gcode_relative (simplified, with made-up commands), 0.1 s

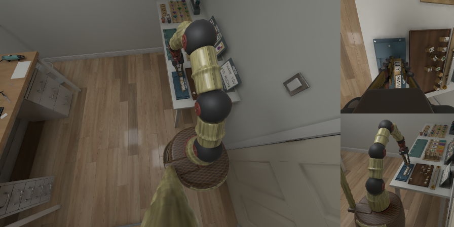R 689 -81 75, -2 -23 -97, -12 -97 23, 21. Base. Camera 35 177 869, 35 -9 -93, -25 -97 0

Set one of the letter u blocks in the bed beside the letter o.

G91 G1 X-0.4 Y-0.2 Z-4.6 A0.0 B0.0 C0.0 S11.6
